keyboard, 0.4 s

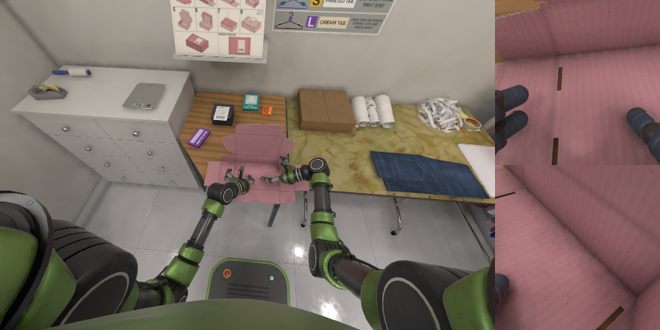R 120 774 488, -59 52 62, 62 -20 76, 119, tips 0 -66 146, 12 72 145, -12 68 147. L -38 775 451, -4 61 79, 97 21 -12, 81, tips 0 50 146, 12 -48 147, -12 -49 147. Base. Camera 1543, 0 84 55, 100 0 0

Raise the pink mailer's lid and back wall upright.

R> x3 thumb 0 -1 -1 index 0 -2 0 L> z15
